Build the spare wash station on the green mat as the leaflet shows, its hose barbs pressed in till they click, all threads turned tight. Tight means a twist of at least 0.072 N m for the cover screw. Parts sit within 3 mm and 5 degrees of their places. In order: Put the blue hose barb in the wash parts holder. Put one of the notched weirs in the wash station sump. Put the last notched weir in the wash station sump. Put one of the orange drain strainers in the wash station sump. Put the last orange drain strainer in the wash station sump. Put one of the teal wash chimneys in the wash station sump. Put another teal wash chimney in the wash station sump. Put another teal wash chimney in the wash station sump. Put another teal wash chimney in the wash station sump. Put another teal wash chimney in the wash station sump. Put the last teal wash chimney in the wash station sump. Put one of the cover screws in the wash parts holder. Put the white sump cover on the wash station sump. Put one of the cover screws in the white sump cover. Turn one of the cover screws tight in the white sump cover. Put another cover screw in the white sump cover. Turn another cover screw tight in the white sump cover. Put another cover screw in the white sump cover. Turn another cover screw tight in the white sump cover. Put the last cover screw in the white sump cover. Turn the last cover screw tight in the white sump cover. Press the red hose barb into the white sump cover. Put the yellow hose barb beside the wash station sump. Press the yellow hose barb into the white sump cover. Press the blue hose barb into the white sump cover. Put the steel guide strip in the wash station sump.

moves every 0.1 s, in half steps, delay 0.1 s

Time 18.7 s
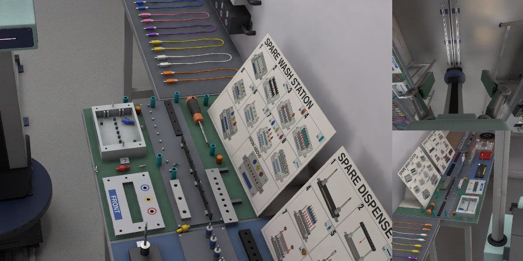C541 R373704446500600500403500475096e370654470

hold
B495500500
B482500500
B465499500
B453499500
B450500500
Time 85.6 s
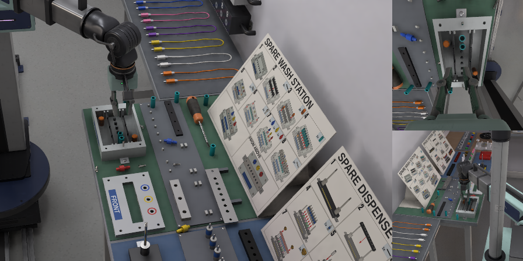C541 R474762569500600500404500474024e453703580

R500524641
R500520615
R501514584
R500508548
R500504523
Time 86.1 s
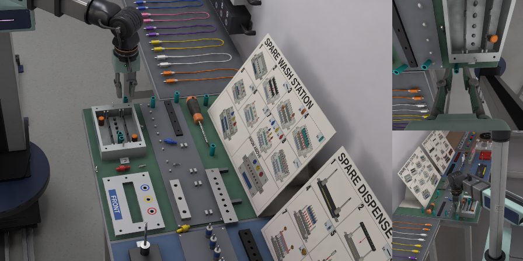C541 R474766593500600499404500474024e452707602

hold
hold
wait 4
R500516500
R498530501
R498536501
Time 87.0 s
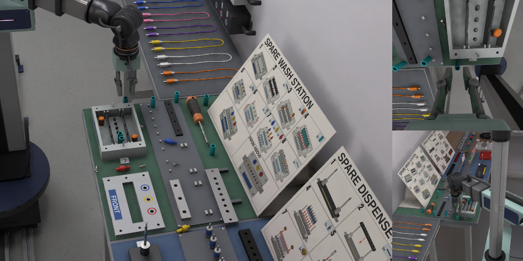C541 R474766595500600500404500474024e452708605

R501530502
R500518500
hold
R500502500
R500500500500500500485
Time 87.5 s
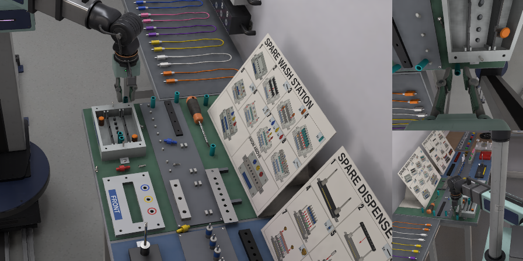C541 R474772595500600500404500474024e452712605

hold
hold
hold
hold
hold
R500490500
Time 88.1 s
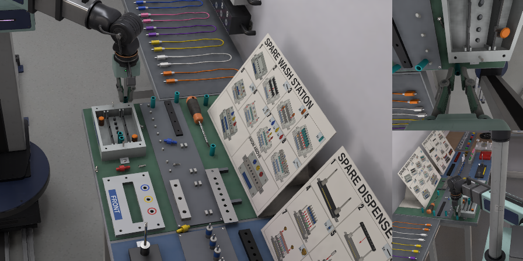C541 R474772595500600500404500474013e452712605

R500476500
R500454497
R500440490
R498442468
R497452441
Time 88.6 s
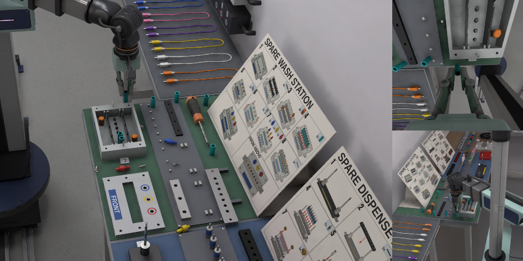C541 R474765594500600500404500474013e452707604

R495464404
R495468376
R495472363
R495480366
R494506384
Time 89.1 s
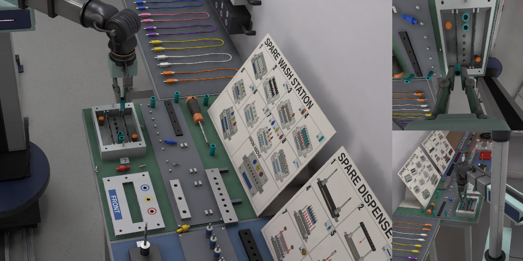C541 R474757573500600501404500474013e452700588

R495536407
R497558438
R499560467
R498544488
hold
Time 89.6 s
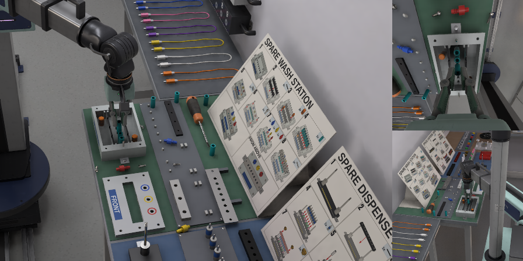C541 R473765558500600500404500474013e453705573

hold
R500502500
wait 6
R500502500
R500508500
R500512500
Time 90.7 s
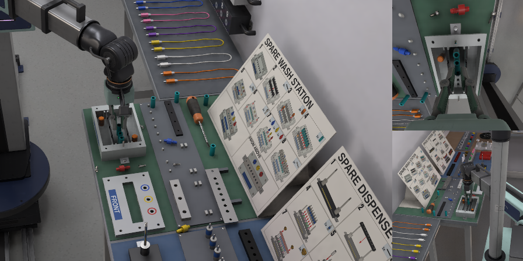C541 R473767558500600500404500474013e453708572

R501514502
R501514502
R501512502
R502510499
hold
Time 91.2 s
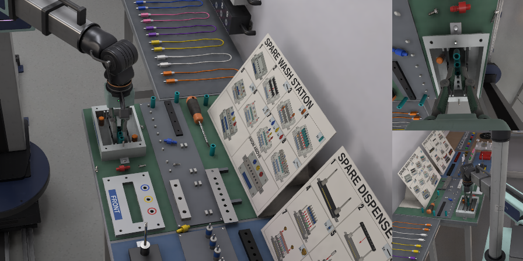C541 R473769558500600500404500474013e453710573

R500504500
R500502500
hold
hold
R500502500500500500510
R500502500500500500504
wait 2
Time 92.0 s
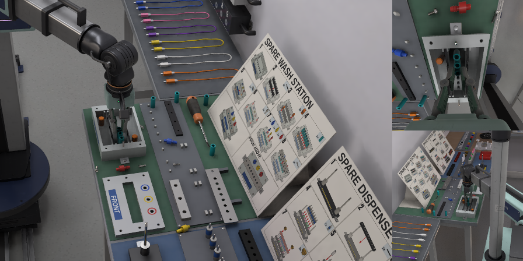C541 R473770558500600500404500474018e453711573

R500494500
R500484500
R500468500
R500452500
R505448509
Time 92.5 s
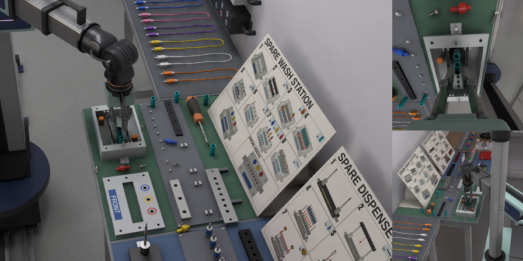C541 R473768558500600500404500474017e453709573

R513454523
R526470546500500500507
R539490568
R554506593
R567518616
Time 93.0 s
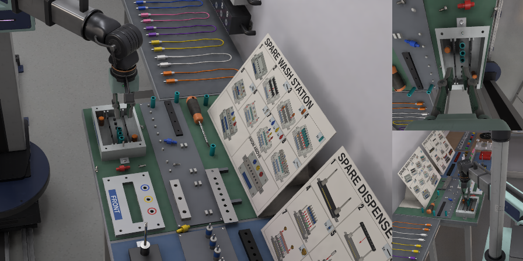C541 R476760564500600500404500474024e456702578

R574520628
R575522629
R566518614502500499500
R551514590
R535510559
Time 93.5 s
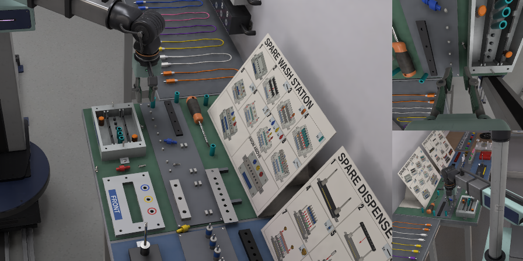C541 R490764588500600500404499474024e467706598

R518506532
hold
hold
hold
hold
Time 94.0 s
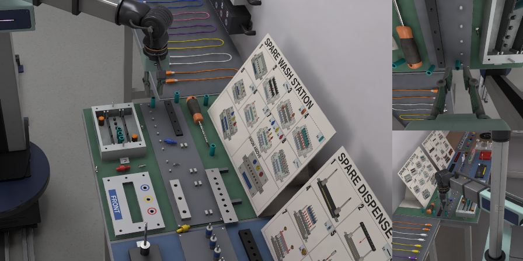C541 R494765595500600500404500474024e471707604

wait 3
R500516500
R500532500
R500538500
R500530500
R500516500
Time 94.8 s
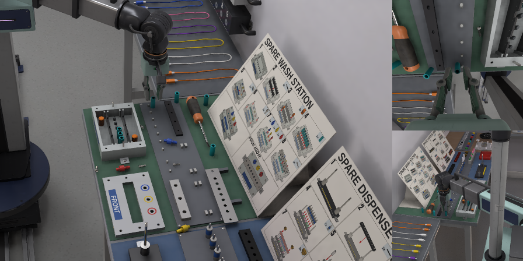C541 R494770595500600500404500474024e471710604

R500508500
hold
R500502500500500500485
hold
R500500500
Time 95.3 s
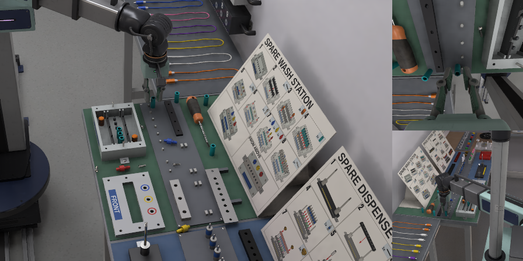C541 R494771595500600500404500474023e471712604

hold
hold
hold
R500500500500500500496
R500500500500500500504
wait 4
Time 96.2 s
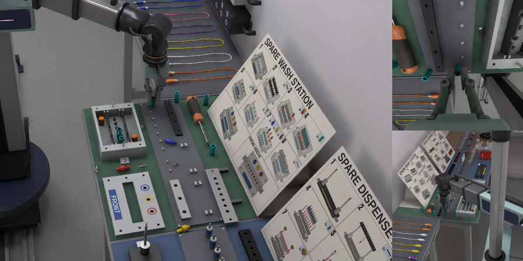C541 R494771595500600500404500474013e471712604

hold
R500490500
R500478500
R499460498
R496446495
R489444483
R477452468
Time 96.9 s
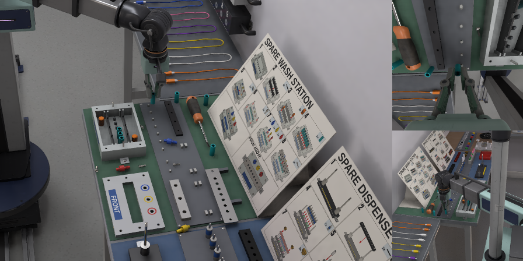C541 R494766595500600500404500474013e471707604

R461464442
R445472421
R430476400
R422478390
R424482392
